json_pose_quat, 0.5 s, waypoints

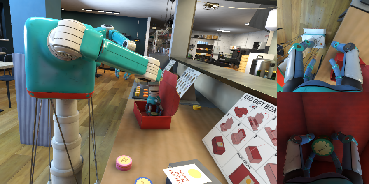R 501 29 782, 13 -1 -99, -63 77 -9, 62, tips 0 -37 123, 38 0 123, 0 38 123, -38 0 123. L 328 260 967, -16 1 -99, 70 71 -11, 61, tips 0 38 123, 38 0 123, 0 -37 123, -37 0 123. Base. Camera 87 -877 1180, 30 92 -26, 95 -29 10
{"right": {"position": [0.501, 0.029, 0.782], "rotation": [0.058, -0.335, 0.940, -0.027], "gripper": 0.062, "thumb": [0.000, -0.037, 0.123], "index": [0.038, 0.000, 0.123], "middle": [0.000, 0.038, 0.123], "ring": [-0.038, 0.000, 0.123]}, "left": {"position": [0.328, 0.260, 0.967], "rotation": [0.078, -0.381, -0.921, 0.027], "gripper": 0.061, "thumb": [0.000, 0.038, 0.123], "index": [0.038, 0.000, 0.123], "middle": [0.000, -0.037, 0.123], "ring": [-0.037, 0.000, 0.123]}, "base": [0.000, 0.000, 0.000]}

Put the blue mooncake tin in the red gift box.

{"right": {"position": [0.490, 0.023, 0.861], "rotation": [0.054, -0.335, 0.940, -0.023], "gripper": 0.063, "thumb": [0.000, -0.038, 0.123]}, "left": {"position": [0.328, 0.259, 0.967], "gripper": 0.062, "index": [0.038, 0.000, 0.124]}}
